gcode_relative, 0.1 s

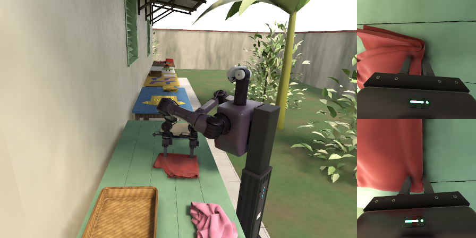R 360 36 818, -12 19 -97, 66 -72 -22, 29. L 504 163 818, -12 18 -98, 66 -72 -22, 30. Base. Camera -539 1134 1625, 65 -68 -35, -72 -70 3

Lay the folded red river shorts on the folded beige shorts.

T1 G91 G1 X-0.5 Y0.5 Z0.0 A0.4 B0.3 C0.0 S26.6
T2 G91 G1 X-0.9 Y0.7 Z-0.1 A0.4 B0.3 C0.0 S26.6
